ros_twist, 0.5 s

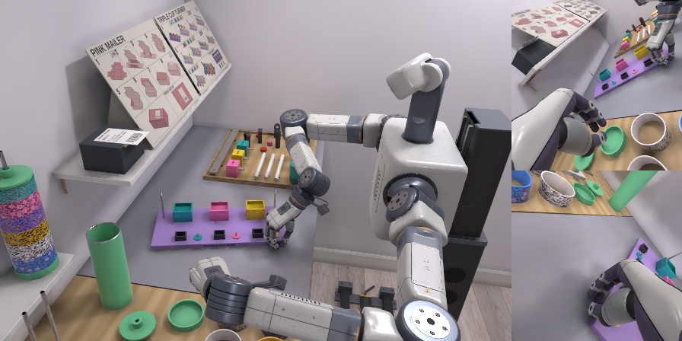R 393 64 26, 2 0 -100, 87 50 1, 4, tips 15 37 124, 24 56 125, 6 56 125, -10 40 66, -21 39 60. L 490 424 172, 17 -29 -94, -47 81 -34, 5, tips 15 -37 124, 24 -57 125, 6 -56 126, -10 -40 66, -22 -39 60. Base. Camera 290 1060 861, 15 -85 -50, -98 -18 1

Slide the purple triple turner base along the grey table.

right_twist: {linear: {x: -0.003, y: -0.041, z: -0.019}, angular: {x: 0.01, y: 0.03, z: 0.05}}
right_gripper: {position: 0.004}
right_thumb: {thumb_x: 0.000, thumb_y: 0.000, thumb_z: 0.000}
right_index: {index_x: 0.000, index_y: 0.000, index_z: 0.000}
right_middle: {middle_x: 0.000, middle_y: 0.000, middle_z: 0.000}
right_ring: {ring_x: 0.000, ring_y: 0.000, ring_z: 0.000}
right_little: {little_x: 0.000, little_y: 0.000, little_z: 0.000}
left_twist: {linear: {x: 0.000, y: 0.000, z: 0.000}, angular: {x: 0.00, y: 0.00, z: 0.00}}
left_gripper: {position: 0.005}
left_thumb: {thumb_x: 0.000, thumb_y: 0.000, thumb_z: 0.000}
left_index: {index_x: 0.000, index_y: 0.000, index_z: 0.000}
left_middle: {middle_x: 0.000, middle_y: 0.000, middle_z: 0.000}
left_ring: {ring_x: 0.000, ring_y: 0.000, ring_z: 0.000}
left_little: {little_x: 0.000, little_y: 0.000, little_z: 0.000}
cmd_vel: {linear: {x: 0.000, y: 0.000}, angular: {z: 0.000}}
